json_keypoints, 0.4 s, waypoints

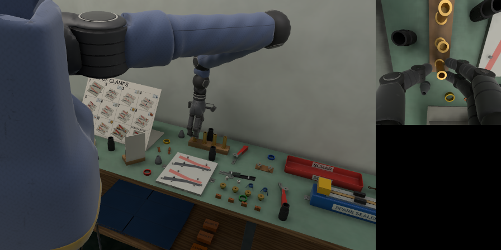R 626 -607 69, -5 3 -100, -86 51 6, 24, tips 0 -24 176, 15 22 178, -15 22 178. Base. Camera -673 -316 863, 85 -16 -49, -16 -99 6
{"arm": {"points": [631.6, -610.4, 189.3, 644.6, -618.2, 68.2, 607.2, -595.8, 70.7], "thumb": [0.0, -23.8, 176.4], "index": [15.2, 22.4, 178.3], "middle": [-15.2, 22.4, 178.3]}, "base": [0.0, 0.0, 0.000]}

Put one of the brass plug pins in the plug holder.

{"arm": {"points": [631.5, -610.5, 189.3, 637.6, -614.0, 68.7, 614.1, -600.0, 70.3], "thumb": [0.0, -16.1, 176.4], "index": [15.2, 12.8, 178.3], "middle": [-15.2, 12.8, 178.3]}}
